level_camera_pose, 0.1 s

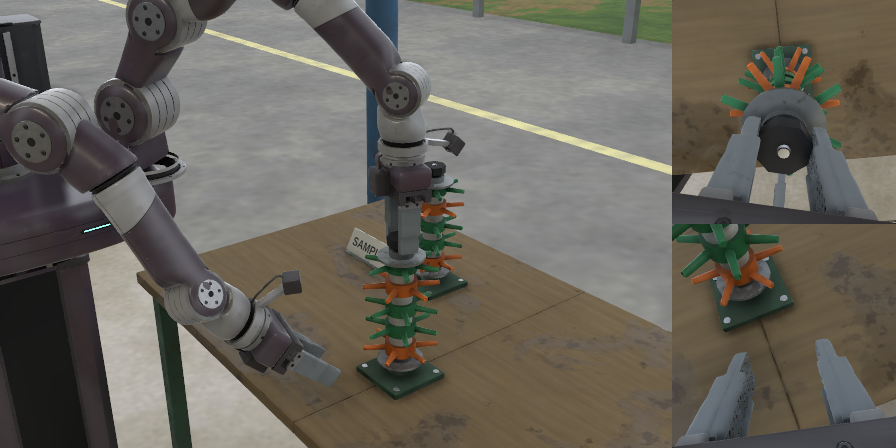R -37 645 965, 69 66 28, 37 0 -93, 50. L 85 495 1062, 0 100 0, 31 0 -95, 38. Base. Camera 731, -1 40 91, 100 2 0
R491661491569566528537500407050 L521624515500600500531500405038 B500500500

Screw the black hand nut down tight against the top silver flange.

L521624515500600499528499404028
